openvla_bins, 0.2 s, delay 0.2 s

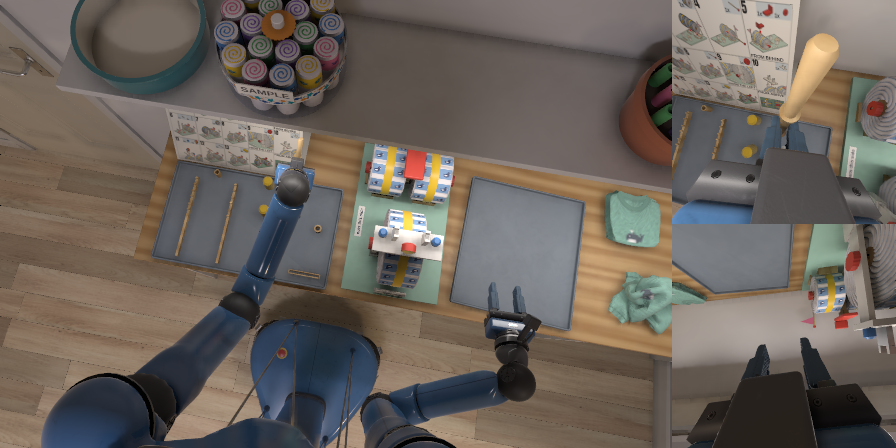R 405 162 999, 17 -72 67, -98 -14 11, 46. L -110 -155 1148, -6 -35 93, 98 17 13, 12. Base. Camera 1312, 0 -22 -98

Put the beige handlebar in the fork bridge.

128 128 128 128 128 128 124 165 138 105 116 165 91 0 128 128 128
